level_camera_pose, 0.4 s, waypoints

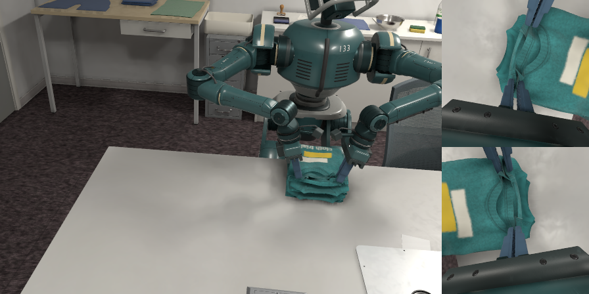R 262 760 1132, 30 95 -6, -6 -4 -100, 2. L 388 760 1119, -29 96 -2, 7 4 100, 8. Base. Camera 1559, 2 51 86, 100 -3 0
R565690533530595494494496400002 L597690530471596498507504600008 B500500500

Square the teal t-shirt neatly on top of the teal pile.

R566690533530595498494500400003 L597689530471596501507501600008
